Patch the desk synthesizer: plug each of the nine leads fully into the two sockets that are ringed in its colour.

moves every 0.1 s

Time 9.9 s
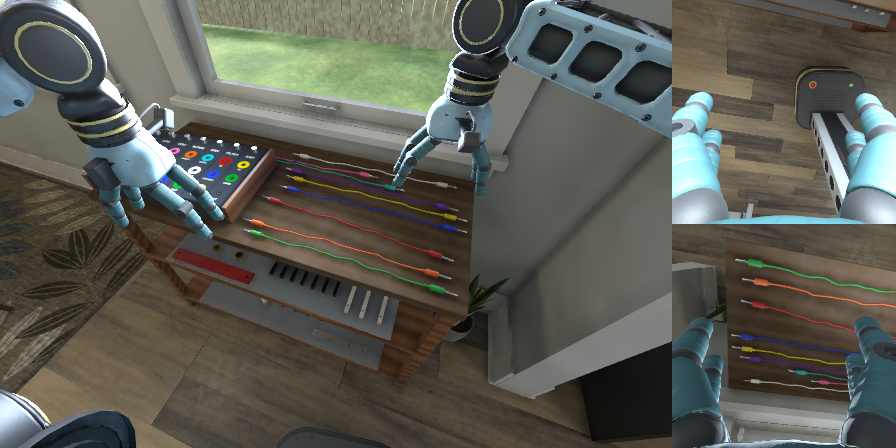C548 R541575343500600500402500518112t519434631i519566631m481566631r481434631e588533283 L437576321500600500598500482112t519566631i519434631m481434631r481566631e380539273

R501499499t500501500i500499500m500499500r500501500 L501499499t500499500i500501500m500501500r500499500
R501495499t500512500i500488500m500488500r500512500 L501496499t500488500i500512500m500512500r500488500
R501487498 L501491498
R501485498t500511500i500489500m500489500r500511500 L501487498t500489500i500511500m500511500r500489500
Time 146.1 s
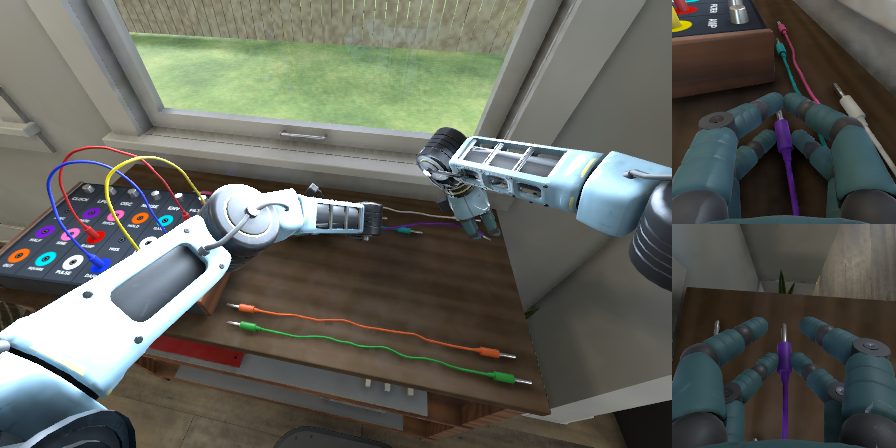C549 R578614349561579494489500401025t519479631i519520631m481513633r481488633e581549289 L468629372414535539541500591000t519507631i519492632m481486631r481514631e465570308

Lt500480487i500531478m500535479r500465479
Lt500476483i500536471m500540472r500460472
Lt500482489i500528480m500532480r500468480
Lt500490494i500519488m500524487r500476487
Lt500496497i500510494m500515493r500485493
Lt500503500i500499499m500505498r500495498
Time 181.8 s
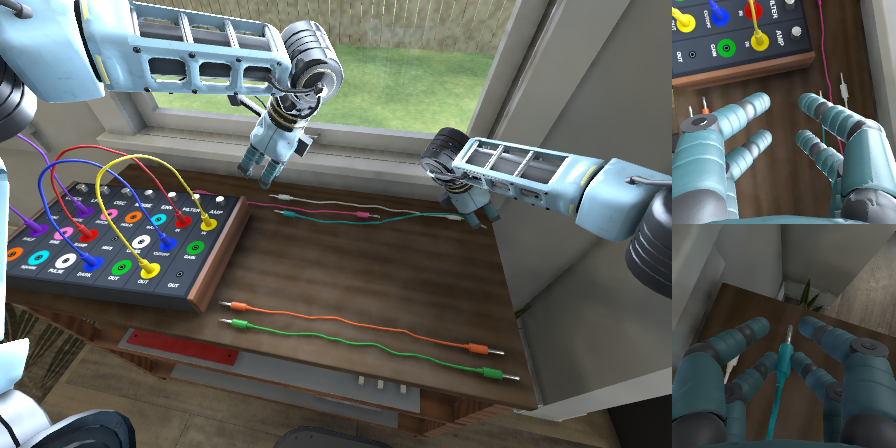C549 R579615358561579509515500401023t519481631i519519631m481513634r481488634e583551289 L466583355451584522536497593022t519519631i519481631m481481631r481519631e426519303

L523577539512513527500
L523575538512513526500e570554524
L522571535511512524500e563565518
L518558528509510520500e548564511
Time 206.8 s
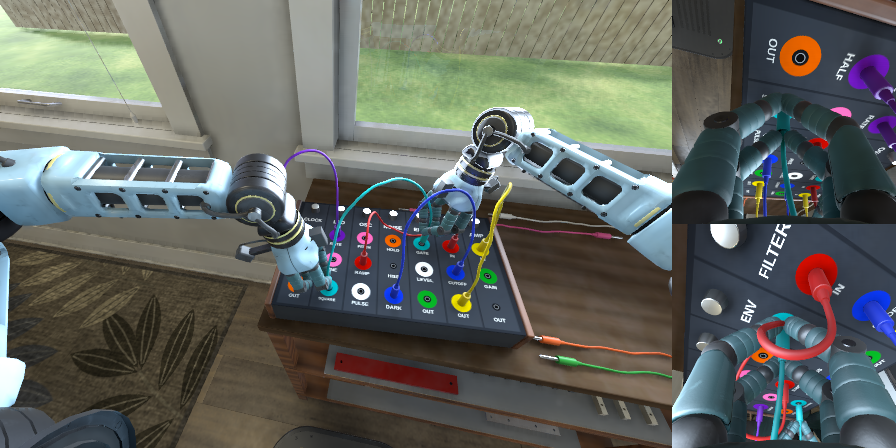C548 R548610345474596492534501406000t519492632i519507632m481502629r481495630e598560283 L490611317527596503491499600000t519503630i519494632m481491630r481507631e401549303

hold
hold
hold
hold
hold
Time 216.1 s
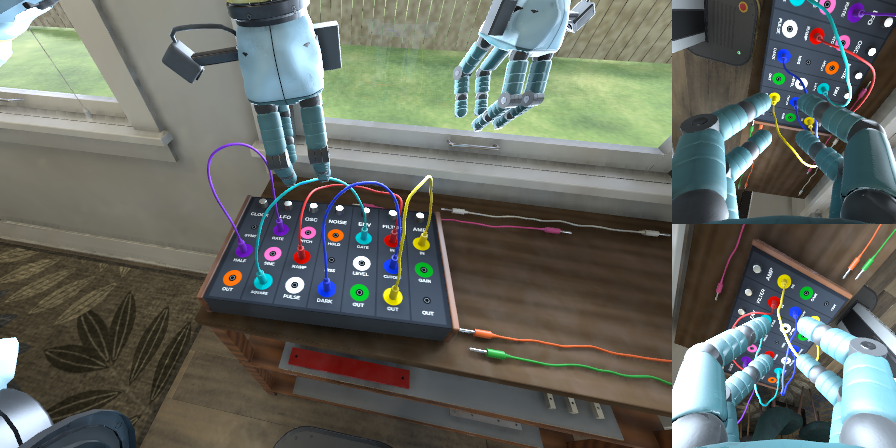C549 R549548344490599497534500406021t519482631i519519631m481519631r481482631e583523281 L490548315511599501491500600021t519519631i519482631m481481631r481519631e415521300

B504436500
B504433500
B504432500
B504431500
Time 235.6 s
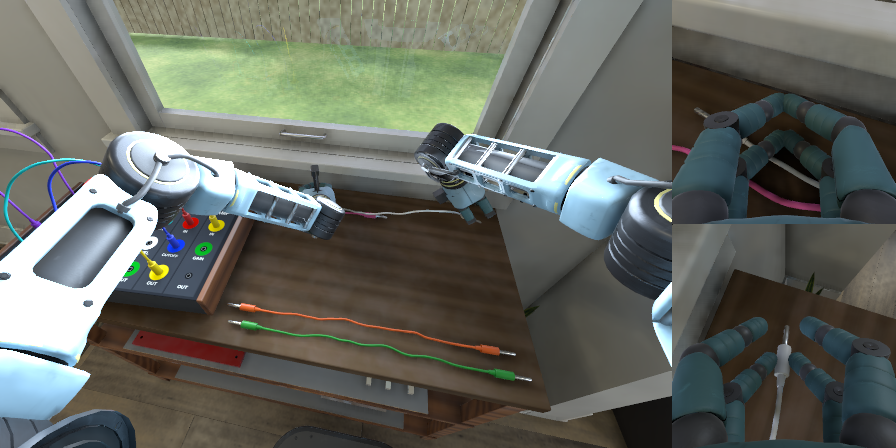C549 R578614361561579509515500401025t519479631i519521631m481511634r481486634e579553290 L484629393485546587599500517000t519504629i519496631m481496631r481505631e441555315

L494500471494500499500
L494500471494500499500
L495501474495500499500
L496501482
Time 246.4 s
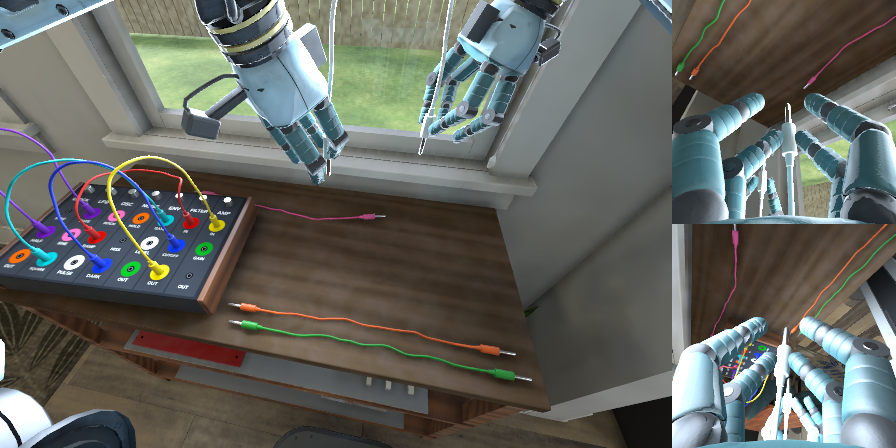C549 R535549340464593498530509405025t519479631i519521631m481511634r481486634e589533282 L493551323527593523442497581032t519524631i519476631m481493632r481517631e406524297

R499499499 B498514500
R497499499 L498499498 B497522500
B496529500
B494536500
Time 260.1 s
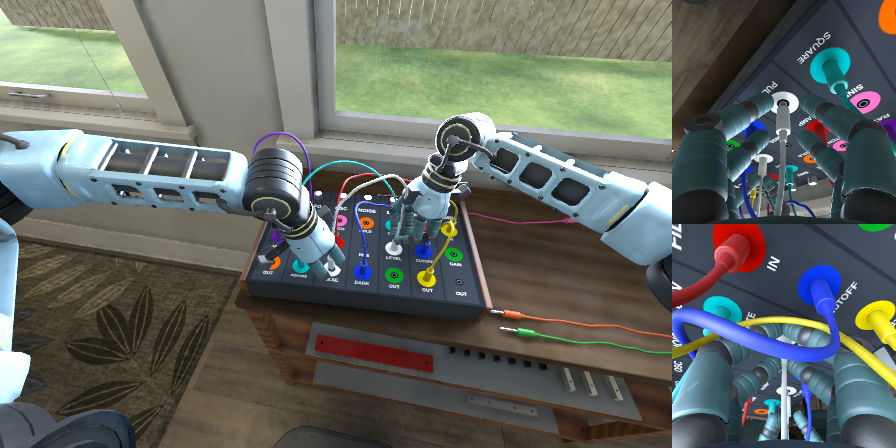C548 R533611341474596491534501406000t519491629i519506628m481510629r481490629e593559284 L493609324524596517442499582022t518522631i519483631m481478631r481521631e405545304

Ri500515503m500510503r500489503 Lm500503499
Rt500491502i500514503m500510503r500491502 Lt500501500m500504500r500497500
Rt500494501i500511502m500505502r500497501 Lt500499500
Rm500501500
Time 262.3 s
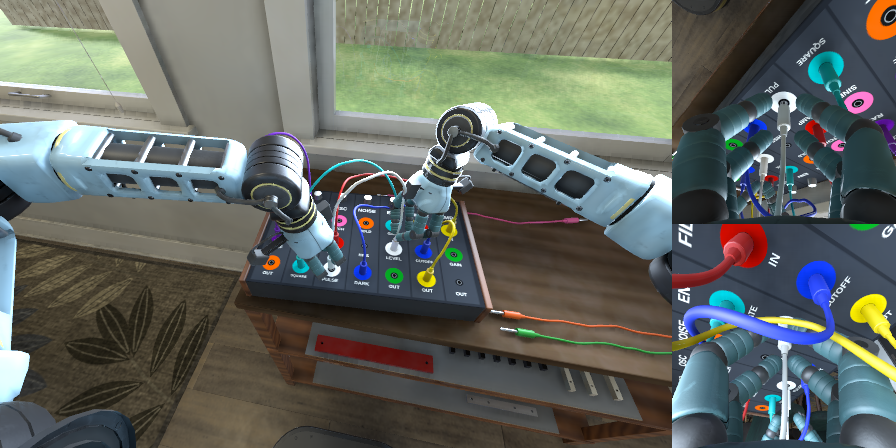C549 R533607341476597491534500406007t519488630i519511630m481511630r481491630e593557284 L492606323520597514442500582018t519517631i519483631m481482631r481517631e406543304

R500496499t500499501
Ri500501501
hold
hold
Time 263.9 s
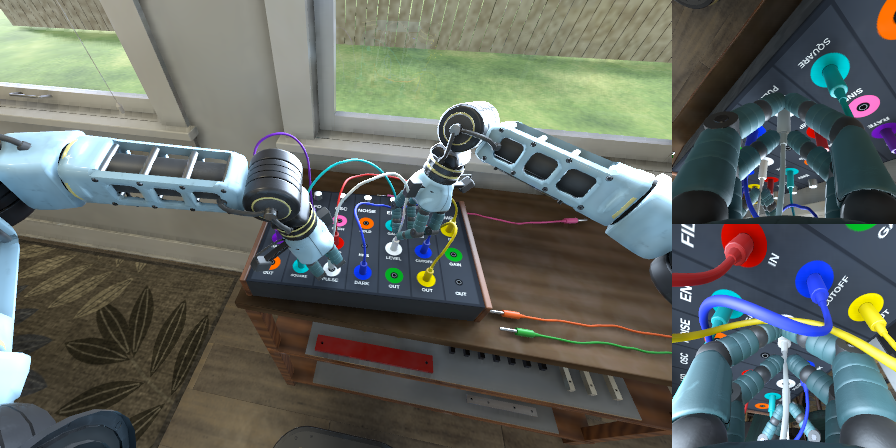C548 R534607341476597492534500406000t519494628i519504628m481509630r481492630e593557285 L493610324523596517443499582000t518507632i519494633m481489631r481510630e405545305

R501520499i500477485m500469480r500530480 L500518500t500494497i500509495m500506498r500495498
R500522499t500516491i500476484 Lt500492496i500513494m500510497r500491498
Rt500517491i500475483m500468479r500531479 Lr500491498
R499518498t500517490i500475482m500468478r500532478
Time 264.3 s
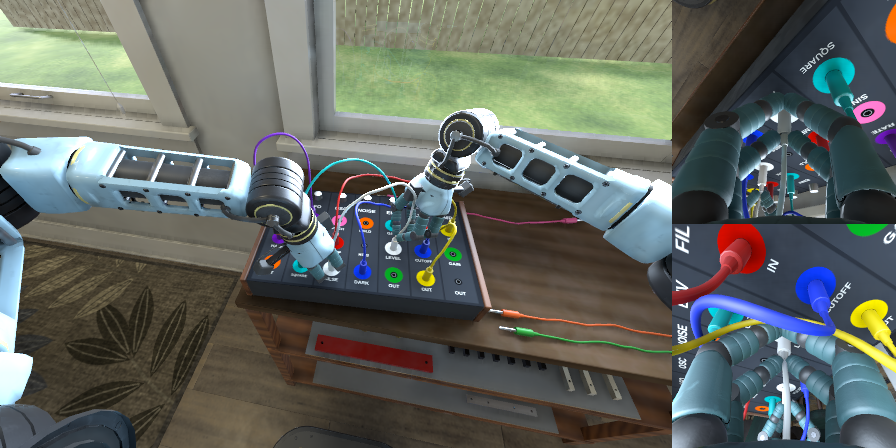C548 R534610342474596492534501406000t519494628i519504628m481508629r481492629e593559285 L493612325523596517442499582000t518506632i519494632m481490631r481511630e405546306

Rt500514493i500479487m500473484r500528484 Lm500509497
Rt500510495i500485491m500478488r500523488
Rt500510496i500485492m500479490r500522489
R496510498500499499500t500511495i500484491m500478489r500523488
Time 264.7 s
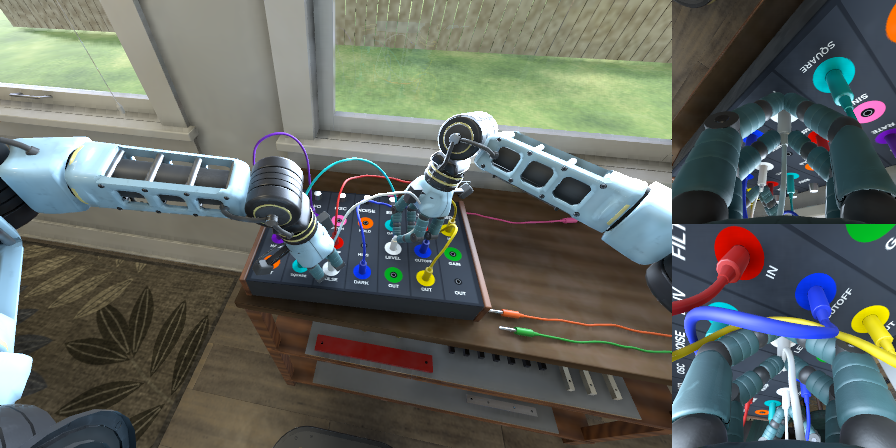C548 R535611342475596492534501406000t519493628i519504628m481508629r481492629e593559285 L493612325523596517442499582000t518506632i519494632m481490631r481510630e405546305

Ri500483490m500477488r500524487
Rt500512493i500482489m500476486r500525486
Rt500513493i500481488m500475486r500526485
Rt500514493i500480488m500474485r500527485
Rt500514492i500479486m500473484r500528483
R498506498t500511495i500483490m500478488r500523488 L499505500t500495497i500509495m500507497r500493498
R500501499t500501499i500497498m500492496r500509496 L500501500t500503499i500499498m500500499r500500499
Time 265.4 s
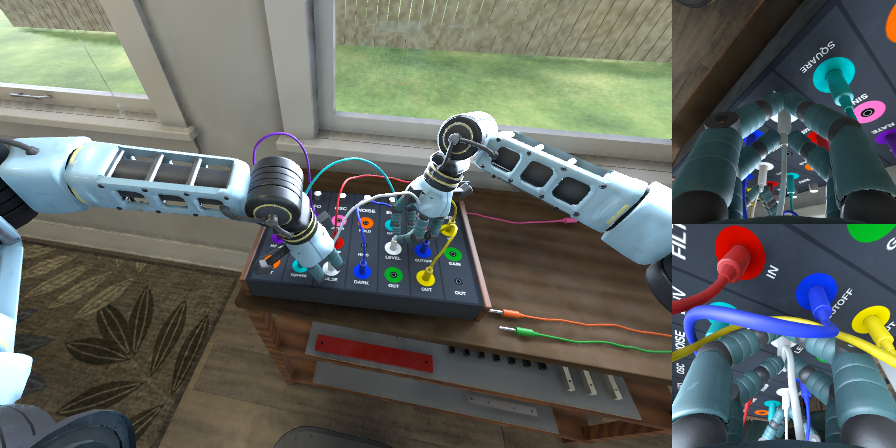C548 R535611342475596492534501406000t519494628i519504628m481508629r481492629e593559285 L493612324523596517442499582000t518506632i519494632m481490631r481510630e405546305

R500500499t500491502i500510502m500506501r500494501 L500500499t500510499i500490498m500494500r500506500
Rt500489502i500514503m500510502r500490502 L500500499t500511500i500489499m500493501r500507501
Rt500488502i500515503m500511502r500489502 Lt500511500i500490500m500493501r500508502
Rt500491502i500514503m500508502r500492502 L500499499t500509500r500506501
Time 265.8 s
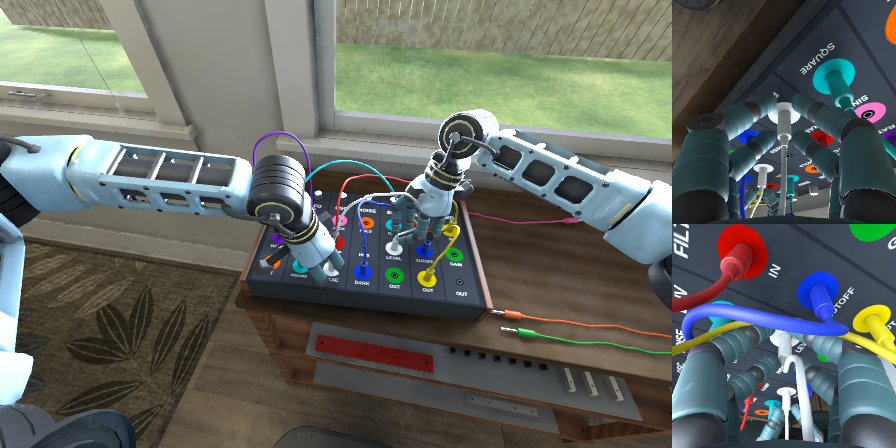C549 R535610341475596491534500406012t519484630i519512629m481515630r481485630e593558284 L493612323522596515442500582013t518515631i519485631m481484631r481516631e406546304

R500496497t500494502i500512503m500503501r500497501 L500494499t500507500m500498500r500502501
R499491497 L500488500t500506500
R497487498t500505498i500493498m500493498r500507498 L499484501m500501500r500499500e498491498
R496486498t500511496i500482494m500485495r500515495 L499482500e499490498
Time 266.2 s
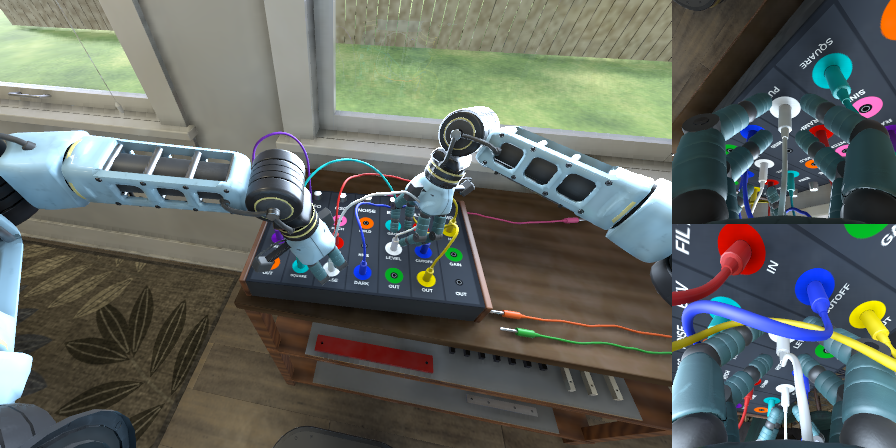C549 R534608341475597491534500406026t519479632i519522632m481518631r481483631e593557284 L493609323522596515442500582022t519521631i519482631m481482631r481518631e406545304

R497489498t500514495i500477492m500482493r500518493 L499486500t500500501
R498493498t500509497i500485494m500488495r500512495 Lt500499501
Rt500503500i500496499m500497499r500503499 L500496499t500497501
Rt500499501i500502502m500500501r500500501 Lt500496500
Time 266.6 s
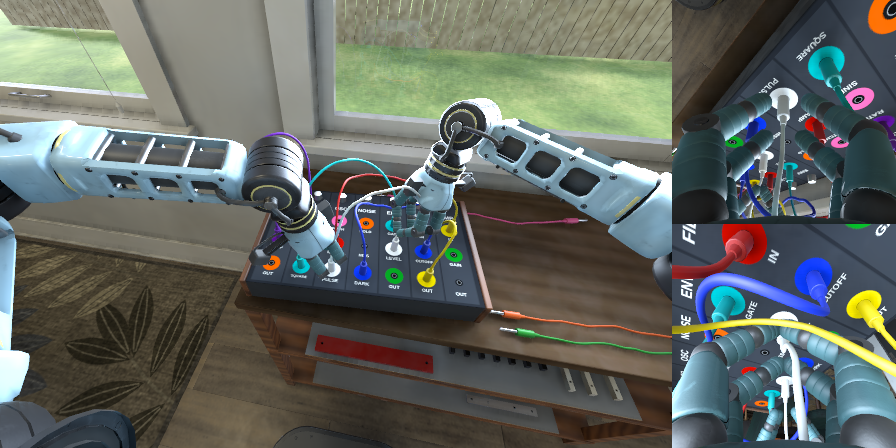C549 R533606340475597491535500406000t519491628i519504626m481506627r481494627e593556284 L493606324522596515442500582022t518521632i519482631m481483631r481518631e406543304

Rt500498502i500504503m500502502r500498502
Ri500504503m500502502r500498502
Rt500498501m500502501r500498501
Rt500499501m500501501
Rt500506498i500492496m500491496r500509496
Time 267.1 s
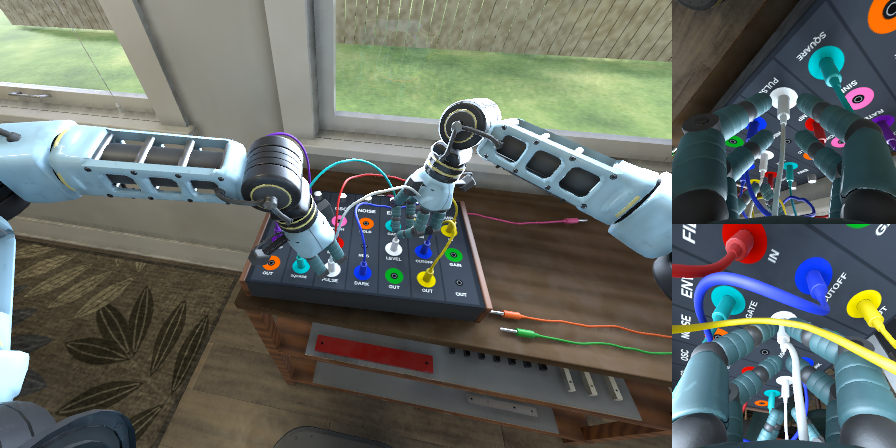C549 R533606340475597491535500406004t519488630i519508630m481509630r481491630e593556284 L493606324522596515442500582019t518518631i519482631m481483631r481518631e405543304

R500500498t500518491i500474484m500474484r500526484
Rt500529481i500461467m500461467r500539467
Rt500530477i500461461m500459460r500541460
R500499498t500529478i500462462 L500500499
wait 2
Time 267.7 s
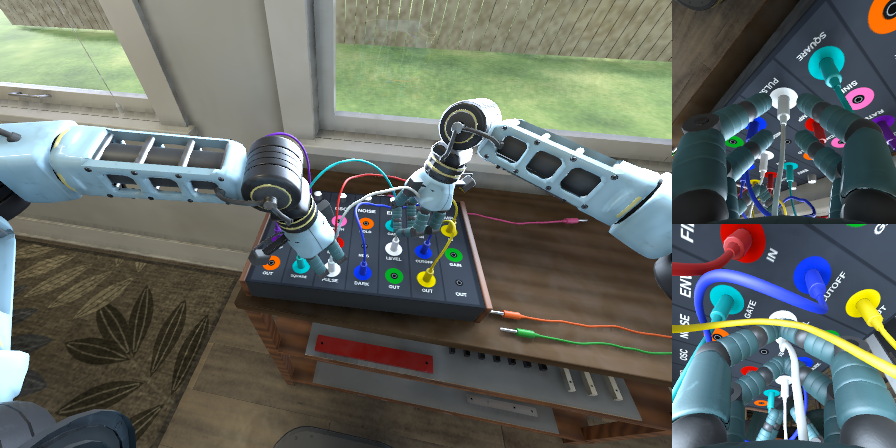C549 R533606340475597491535500406000t519494628i519502627m481505628r481496628e593556284 L493606324522596515442500582019t518518631i519482631m481483631r481518631e405543304

hold
R500501499
R501504500
R502508501
R501511501
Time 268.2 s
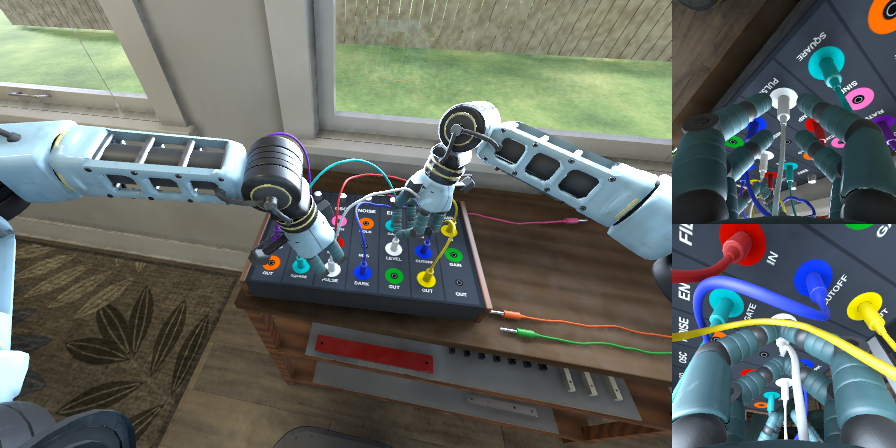C549 R534607340475597491535500406000t519494628i519502627m481505628r481496628e593557284 L493606324522596515442500582019t518518631i519482631m481483631r481518631e405543304

R501513500
R500515499
R500517499r500539461
R500519499r500539462
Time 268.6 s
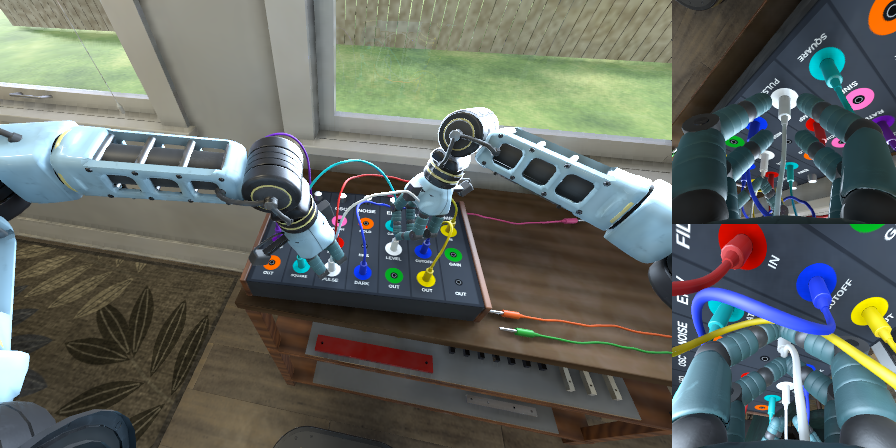C548 R534609341474596492534501406000t519494628i519502627m481506628r481498626e593558285 L493606324522596515442500582019t518518631i519482631m481483631r481518631e406543305

R500521499r500538463
Rr500537465
R501520498
hold
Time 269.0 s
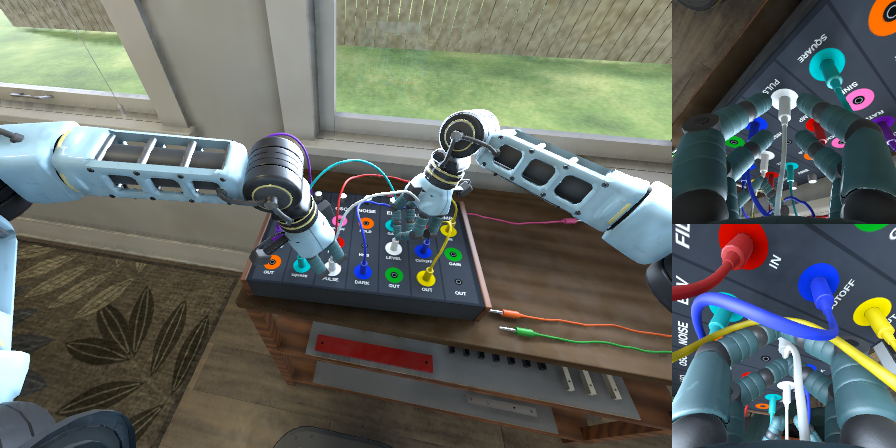C548 R534610342473596492534502406000t519494628i519502627m481506628r481498625e593559285 L493606324522596516442500582019t518518631i519482631m481483631r481518631e406543305

hold
R500510499t500527481i500464465m500460463r500535469
R500501499t500516491i500476483m500472481r500522486
R500499499t500499500i500501499m500497498r500499501
Rt500489503i500515504m500511503r500485506
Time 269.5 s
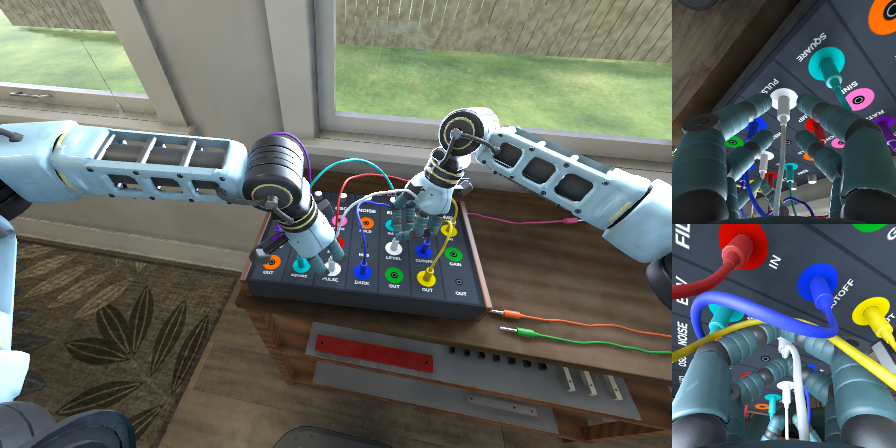C548 R534609341474596491534501406000t519493628i519503627m481507628r481497626e593558284 L493606324522596515443500582019t518518631i519482631m481483631r481518631e406543304

Rm500512503r500483506
R500500498m500514503
R500495497m500515503r500494501
R500490497t500498501m500511503r500499500
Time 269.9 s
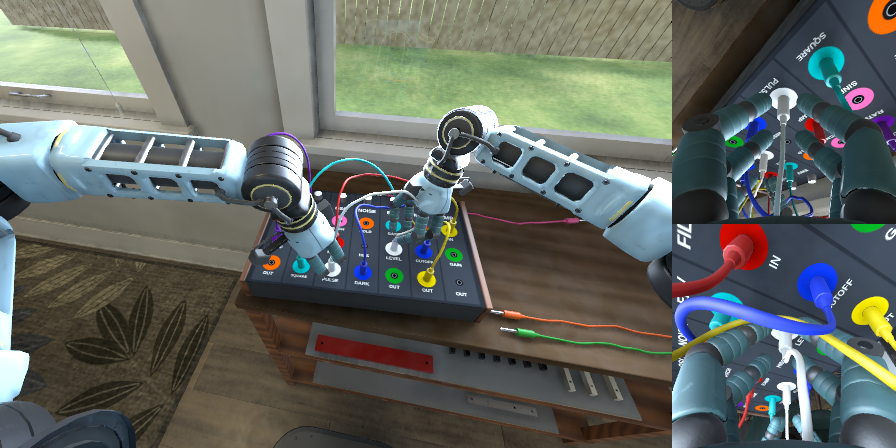C549 R534609341475596491534500406017t519483631i519516631m481518631r481482631e593558284 L493606324522596515442500582019t518518631i519482631m481483631r481518631e406543304

R500489497m500501501
Rm500497500
hold
R500499499t500501499m500497499
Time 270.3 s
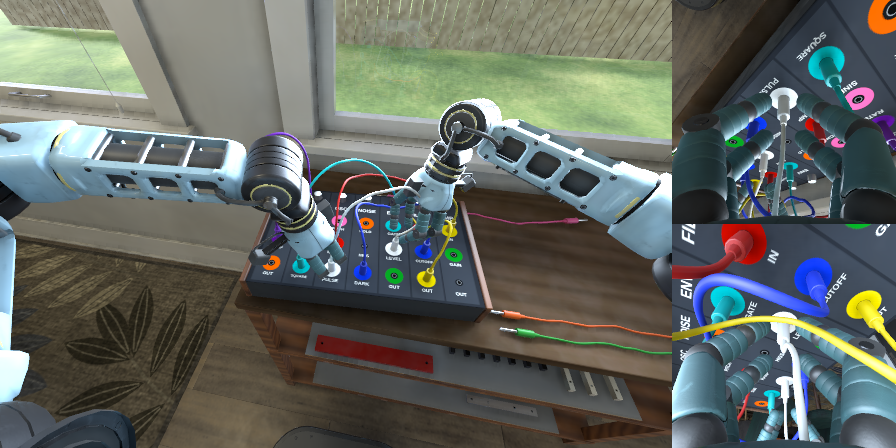C549 R534606340475597491535500406019t519482632i519517631m481519631r481482631e593557284 L493606324522596515442500582019t518518631i519482631m481483631r481518631e405543304

hold
hold
R500508500t500504500i500495500m500495500r500505500
R501516500
R501516500i500495500r500505500
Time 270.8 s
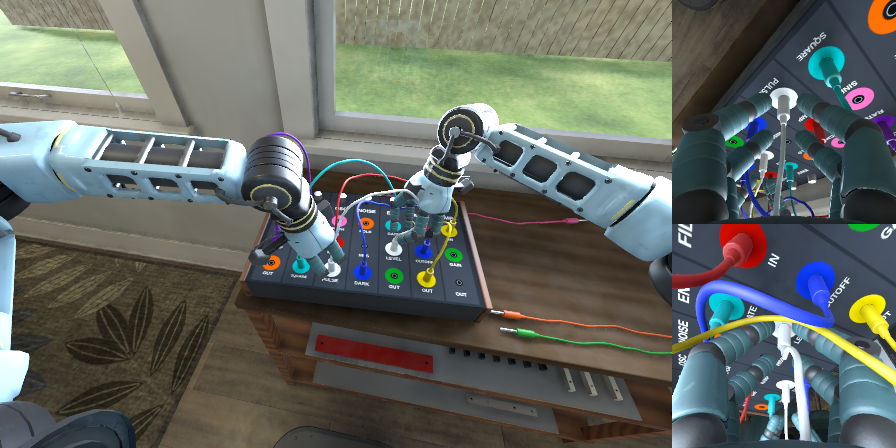C549 R534609341475597491535500406011t519486631i519513631m481514631r481486631e593558284 L493606324522596515442500582019t518518631i519482631m481483631r481518631e405543304

Rt500504500i500495500m500495500r500505500
Rt500504500i500495500m500495500r500505500
R500501499t500504500i500495500m500495500r500505500
Rt500504500i500495500m500495500r500505500
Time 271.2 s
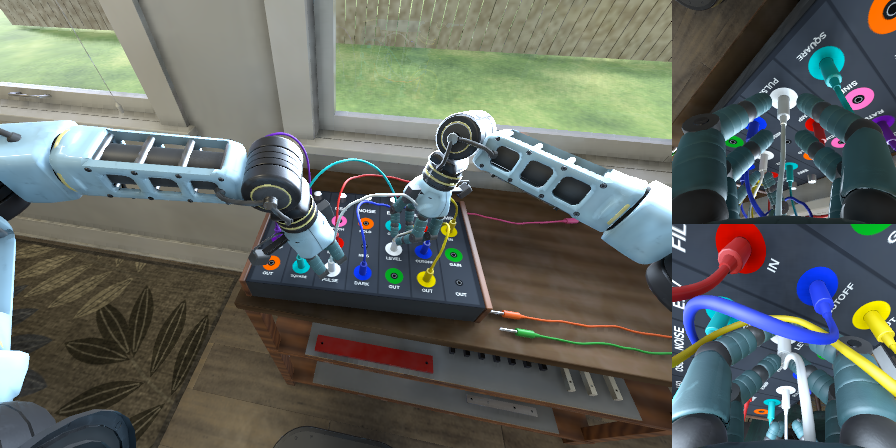C549 R534610341475597491535500406002t519490631i519509631m481510631r481490631e593559284 L493606324522596515442500582019t518518631i519482631m481483631r481518631e405543304

Rt500504500i500495500m500500499r500501500
R500503499t500504500i500495500m500500499
R500506499t500505500i500495500r500500499
R500509499t500505500i500494499
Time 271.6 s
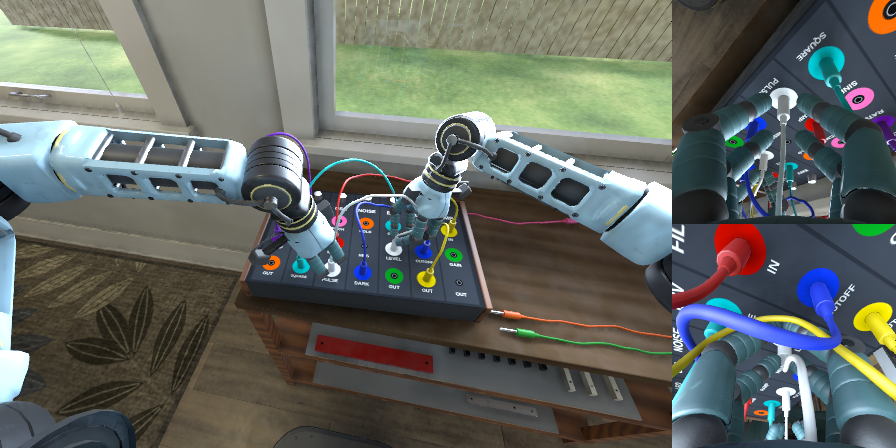C549 R534611341475597491535500406000t519493632i519506632m481511631r481490631e593559284 L493606324522596515442500582019t518518631i519482631m481483631r481518631e405543304

R500509499t500506499i500494499
R500508499t500503499i500495498r500502500
Rt500507496i500487494m500492497r500510497
hold
hold
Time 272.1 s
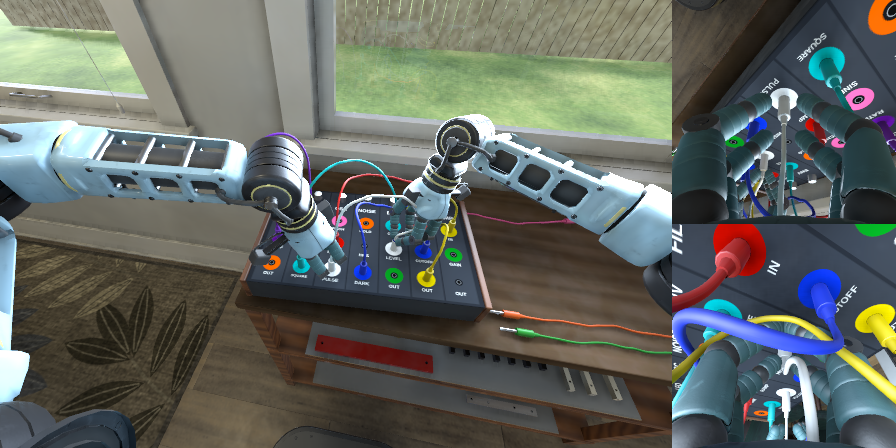C548 R534612341475596491535501406000t519494631i519506633m481511630r481491630e593559284 L493606324522596515442500582019t518518631i519482631m481483631r481518631e406543304

Rt500507497
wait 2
R500505499t500505497i500491495m500494498r500507497
R500501499t500498499i500500497m500499500r500500499
R500500499t500491500i500509499m500505501r500493501
R500499499t500489500i500512499m500507501r500492501
Ri500511500m500507501r500491501
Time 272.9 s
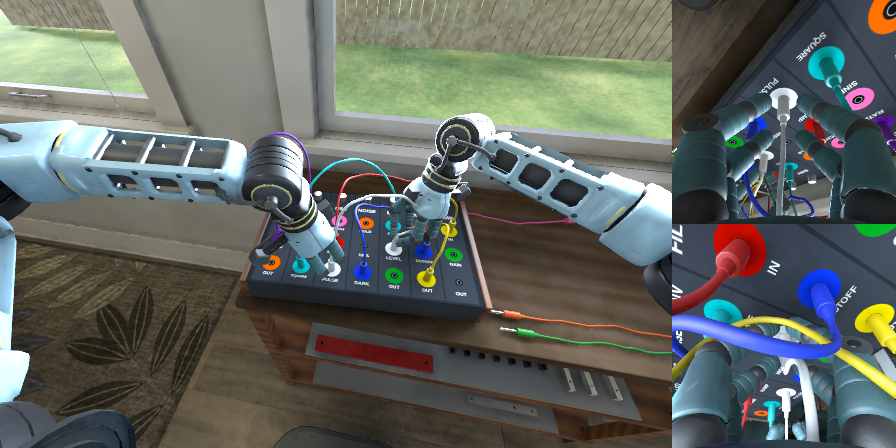C548 R534612341475596491535500406008t519487631i519511631m481514631r481487631e593559284 L493606324522596515442500582019t518518631i519482631m481483631r481518631e406543304

Rt500493500m500506501
R500495498i500503500m500502500r500498500
R500490498t500497500
R499486498
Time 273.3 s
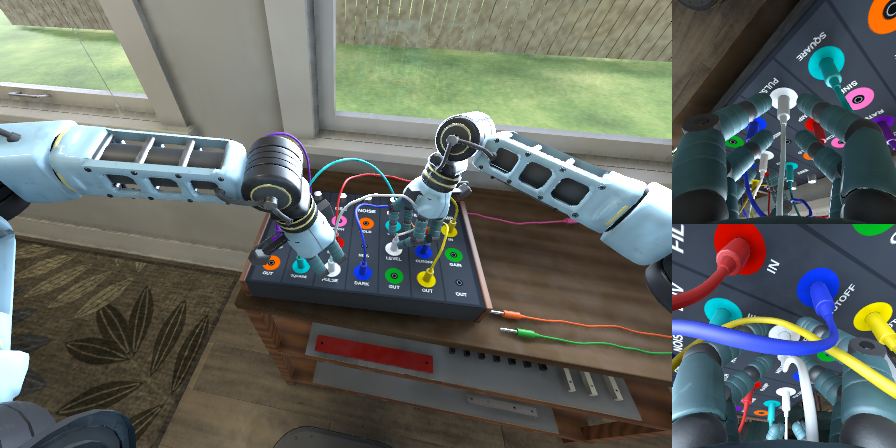C549 R534611341475597491535500406021t519481631i519518631m481518631r481482631e593559284 L493606324522596515442500582019t518518631i519482631m481483631r481518631e405543304

R499483499
R499486498t500503499i500494498m500495498r500506498
Rt500508498i500488496m500488496r500513496
R500496499t500513495i500481492m500481492r500519492
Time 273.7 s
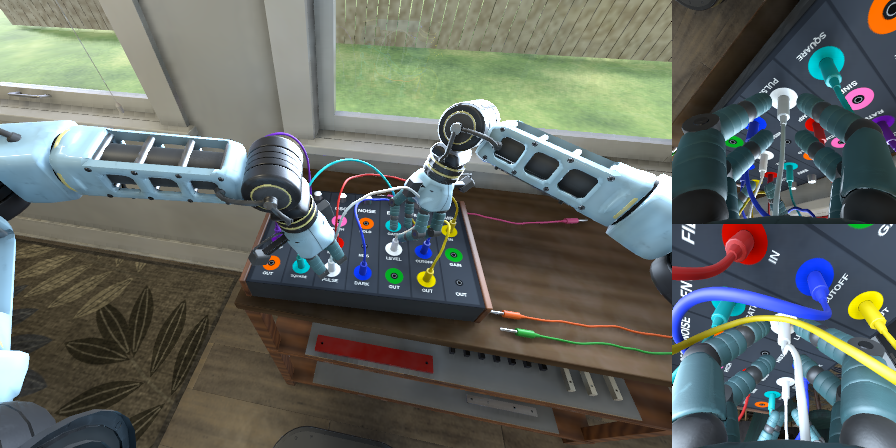C549 R533606340475597491535500406014t519483630i519513630m481514630r481486630e593557284 L493606324522596515442500582019t518518631i519482631m481483631r481518631e406543304

Rt500511496m500484494
Rt500505499i500493498m500493498r500506498
Rt500500502i500501502m500499501r500501501
Rt500498502i500504503m500502502r500498502
Rm500501501r500499501
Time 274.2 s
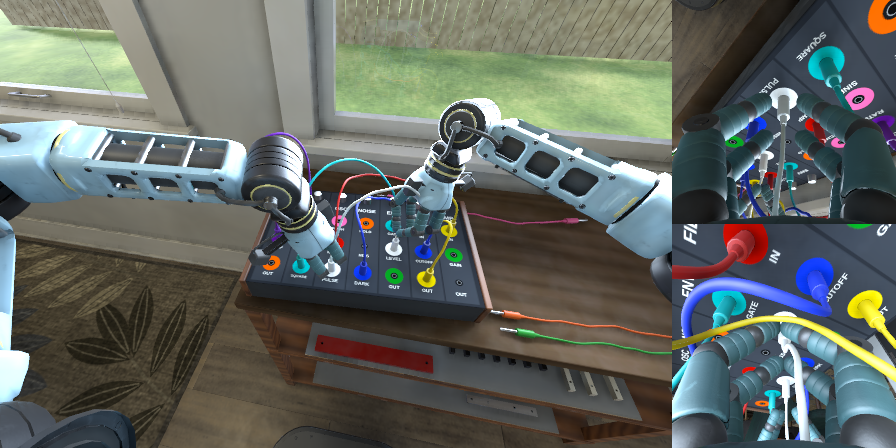C549 R533606340475597491535500406000t519489629i519506628m481508629r481492629e593557284 L493606324522596515442500582019t518518631i519482631m481483631r481518631e405543304

Rt500500501m500500501
Rt500499500i500502501m500501500
Rt500496501i500506502m500505502r500495502
Rt500491501i500512502m500511502r500489502
Rt500490501i500513502m500513502r500487502
Ri500510501
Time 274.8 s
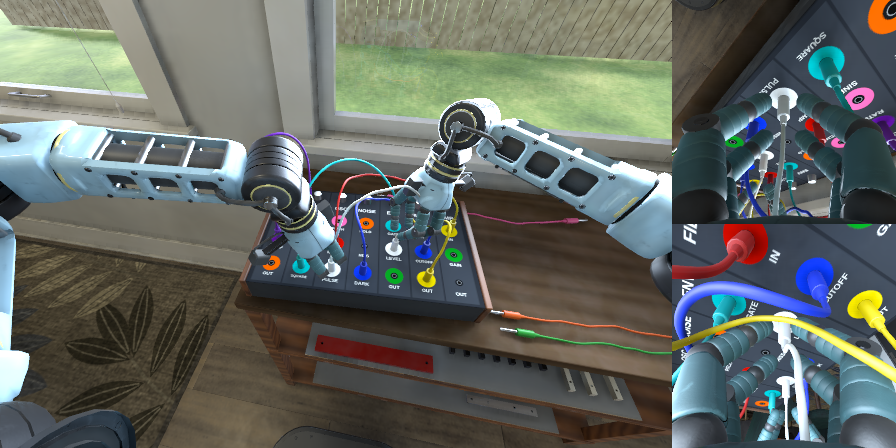C549 R533606340475597491535500406021t519481631i519518631m481518631r481482631e593557284 L493606324522596515442500582019t518518631i519482631m481483631r481518631e405543304

hold
hold
hold
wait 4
R500487498501500499500 L500487499499500501500t500501500i500499500m500499500r500501500
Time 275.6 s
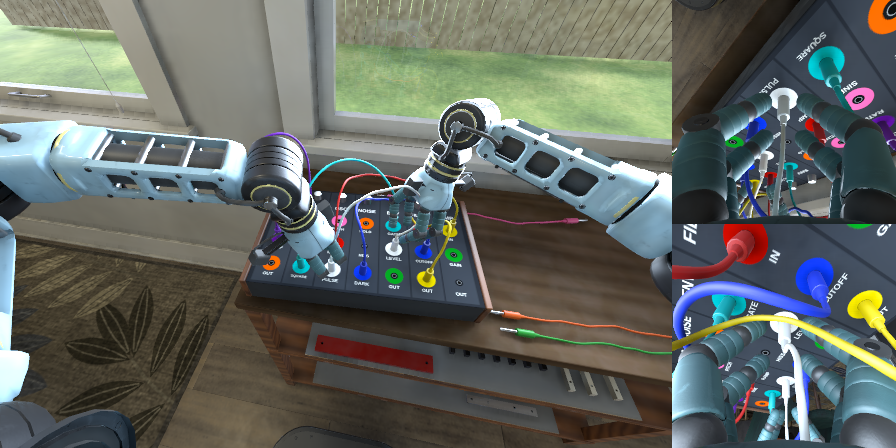C549 R533606340476597491535500406026t519479631i519521631m481522631r481479631e593557284 L493606324521596515442500582019t518518631i519482631m481483631r481518631e405543304

R500473498501500497500 L500473499499500502500
R499452498503500493500 L500452499496500506500
R499438498504500490500 L501438499494500509500
R499439498504500489500 L501439499493500510500
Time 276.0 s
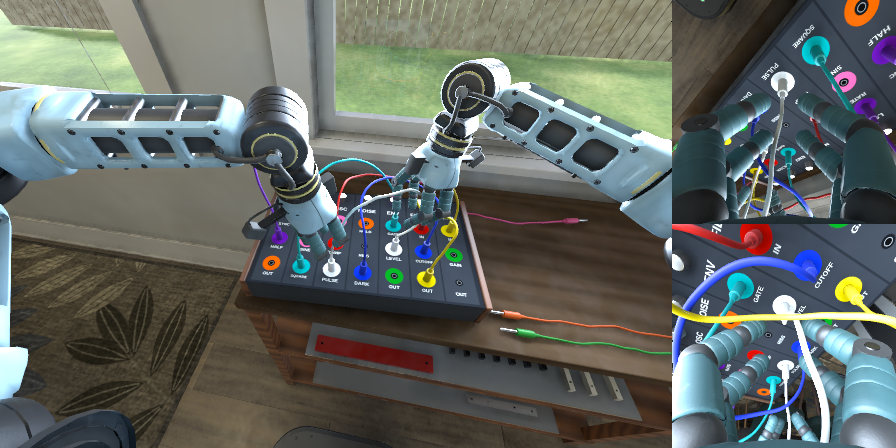C549 R533591340483598494535501406027t519479631i519521631m481522631r481479631e592550285 L492591324515598511442500582021t518519631i519481631m481482631r481519631e408538304

R499450498503500490500 L502449498494500508500
R499469498 L501468498496501505500
hold
R500494499 L500494499499500501500
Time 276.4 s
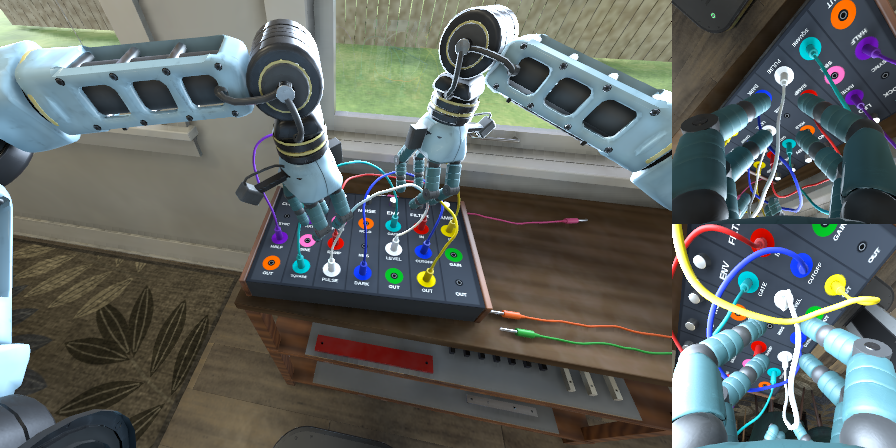C549 R533581340490599496535500406027t519479631i519521631m481522631r481479631e588543286 L492581323510599507443500582021t518519631i519481631m481482631r481519631e412532304

hold
hold
hold
hold
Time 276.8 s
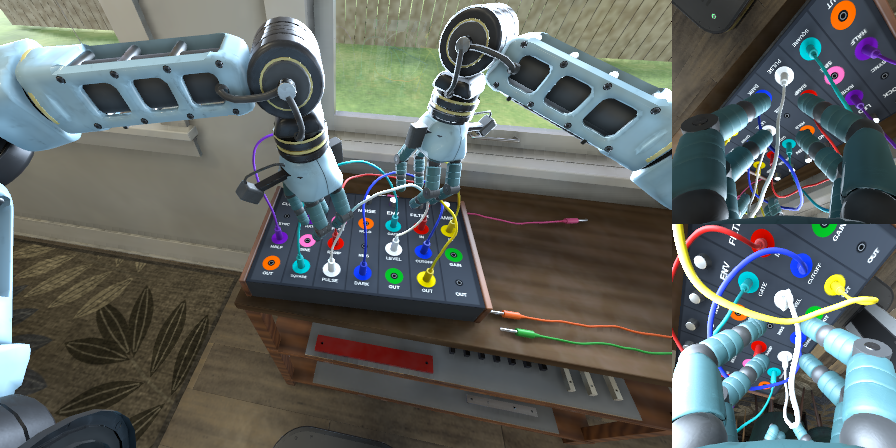C549 R533581340490599496535500406027t519479631i519521631m481522631r481479631e588543286 L493580323509599506442500582021t518519631i519481631m481482631r481519631e413532304

hold
R500491499 L500491499
R500482499 L500482500e503491498
R500475499 L500475499e504488497
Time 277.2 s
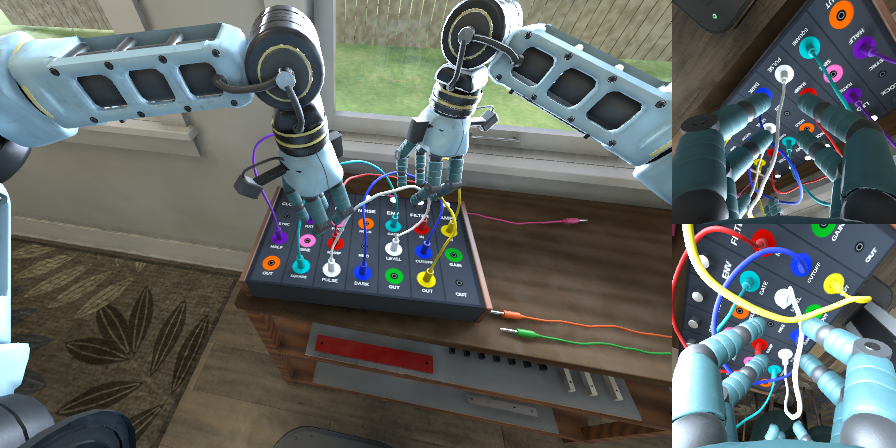C549 R533578340490599496535500406027t519479631i519521631m481522631r481479631e587542285 L493577323509599506442500582021t518519631i519481631m481482631r481519631e413531304

R500475498 L500475499
R500482498 L500482498
hold
hold
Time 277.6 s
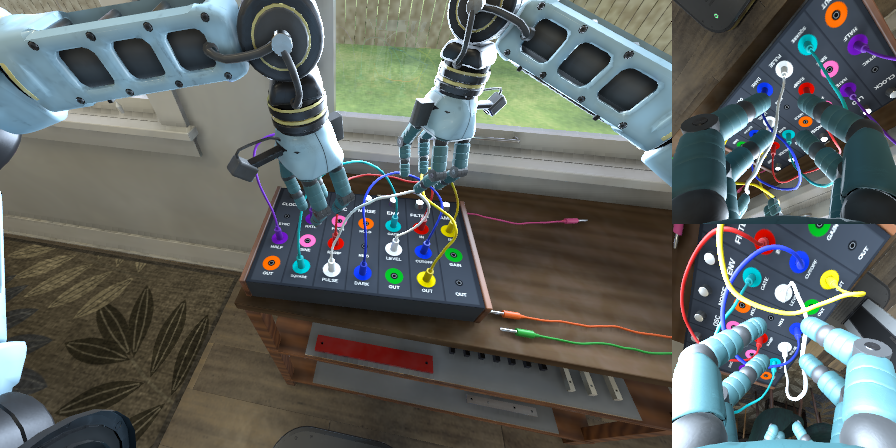C549 R533572340490599496535500406027t519479631i519521631m481522631r481479631e586539286 L493572323509599506442500582021t518519631i519481631m481482631r481519631e413528303

hold
R500499499 L500499499
hold
hold
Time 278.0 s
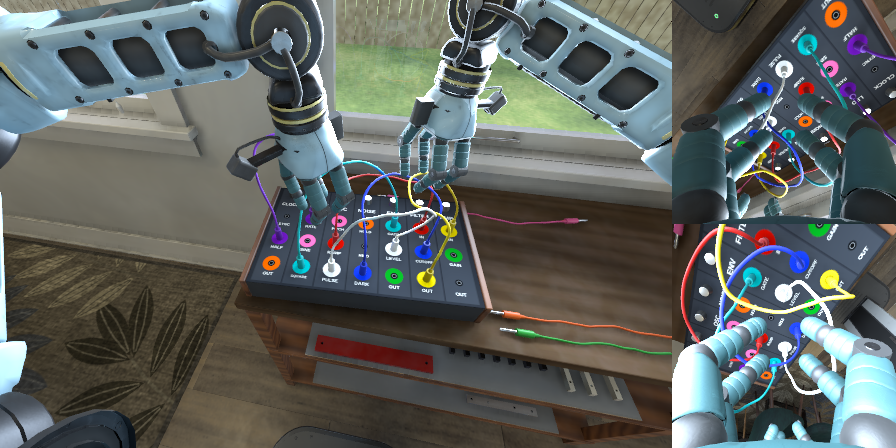C549 R533572340490599496535500406027t519479631i519521631m481522631r481479631e586539286 L492572323509599506442500582021t518519631i519481631m481482631r481519631e413528303

hold
hold
R500487499 L500487499
R500472499e491483499 L500472499
R500455498e486469496 L500455499
